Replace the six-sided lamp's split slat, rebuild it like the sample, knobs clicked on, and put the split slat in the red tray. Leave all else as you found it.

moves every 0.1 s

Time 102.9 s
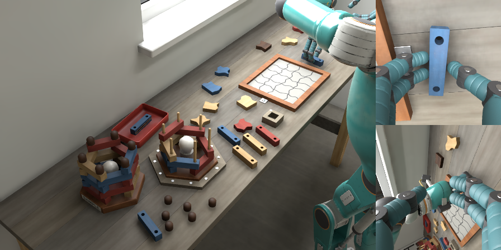C540 R651678630418550527548586484028t500477646i512522647m488522647e762615591 L621723620500600500572500569022t500520645i512481646m488481646e576643563

Lt500499500i500501500m500501500
Lt500487495i500511496m500511496
Lt500475487i500519491m500520491
L500498500t500473485i500521490m500521490
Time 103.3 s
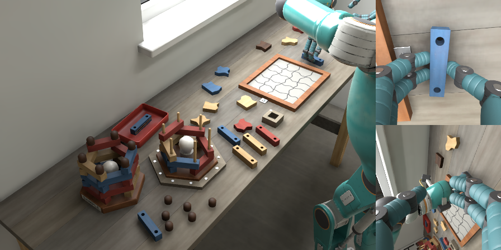C540 R651678630418550527548586484028t500477646i512522647m488522647e762615591 L621723620500600500572500569015t500516644i512484646m488484646e576643563

L500485500t500475487i500520491m500520491
L500470500i500520492
L500452500m500521491
L500441500
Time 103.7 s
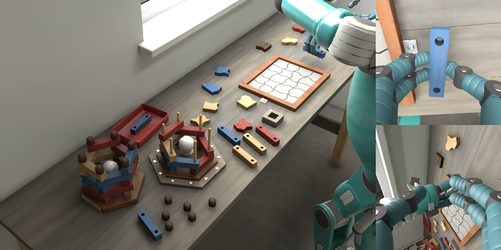C540 R651678630418550527548586484028t500477646i512522647m488522647e762615591 L621711620500600500572500569014t500515644i512484646m488485646e574636563

L500436500
L500439500
L500451500
L501467500t500476488m500520491
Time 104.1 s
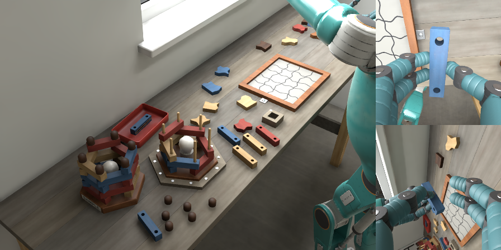C540 R651678630418550527548586484028t500477646i512522647m488522647e762615591 L621685620500600500572500569014t500515644i512484646m488485646e572622562

L500484500
L500494500t500477489m500520492
hold
hold
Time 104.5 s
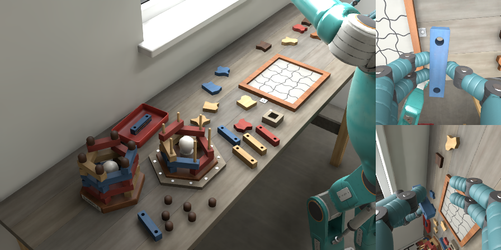C540 R651678630418550527548586484028t500477646i512522647m488522647e762615591 L621681620500600500572500569014t500516644i512485646m488485646e573620562

Li500519492m500519492 B499501501
B495504509
B488510523
B480517539
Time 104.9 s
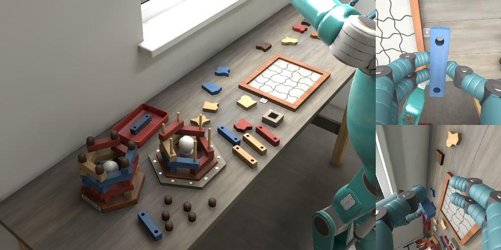C540 R647679627417550524548586485028t500477646i512522647m488522647e758615591 L617682616499600499570501571014t500516644i512485646m488485646e570620557

Lt500478489i500518492m500518492 B472523553
B466527563
B463529569
B463529570
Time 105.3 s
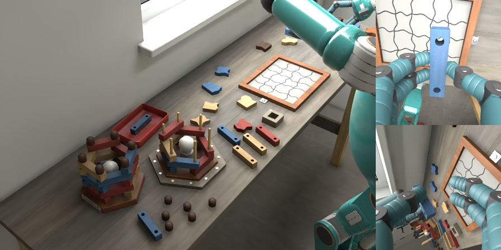C540 R619678605414550509550586495028t500477646i512522647m488522647e736615591 L592681589500600500556500583014t500516644i512485646m488485646e557620523

B465527566
B468524559
B474520548
B482514534
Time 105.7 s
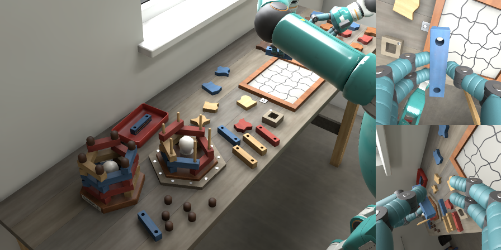C540 R597678579414550494550586504028t500477646i512522647m488522647e714615586 L573681558500600500540500591014t500516644i512485646m488485646e550620487

B492507517
hold
hold
hold
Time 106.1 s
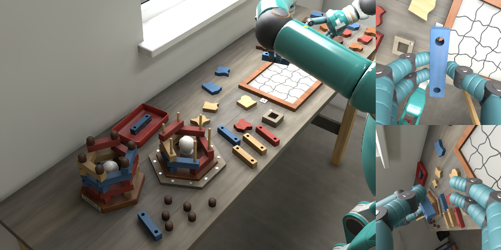C540 R594678575414550491550586505028t500477646i512522647m488522647e711615585 L570681554500600500538500593014t500516644i512485646m488485646e550620482

hold
hold
hold
hold
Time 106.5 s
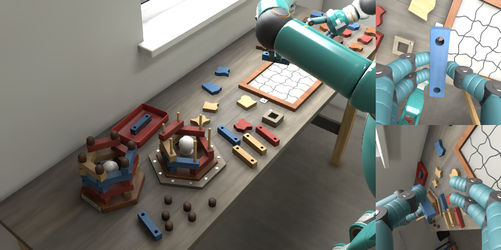C540 R594678575414550491550586505028t500477646i512522647m488522647e711615585 L570681554500600500538500593014t500516644i512485646m488485646e550620482

L494500492500496500500
L486500481500492500500
L475500467500486500500
L468500458500481500500
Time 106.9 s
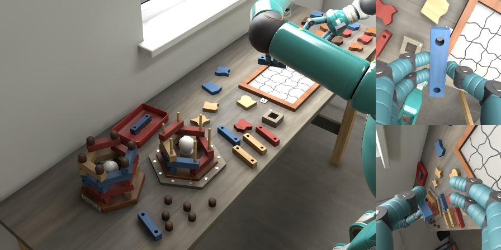C540 R594678575414550491550586505028t500477646i512522647m488522647e711615585 L565681546499600500527500596014t500516644i512485646m488485646e543619474

L464500452500479499500
L464500451500478499500
L464501451499478500500
L463501451499478500500
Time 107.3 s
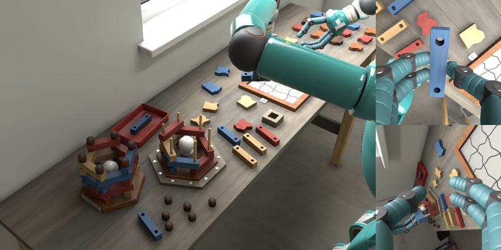C540 R594678575414550491550586505028t500477646i512522647m488522647e711615585 L549681525500600500494500600014t500516644i512485646m488485646e531618452

L463501451499478500500
L463500451500478500500e490494447
L463501451500478500500e494493448
L463501450499478500500
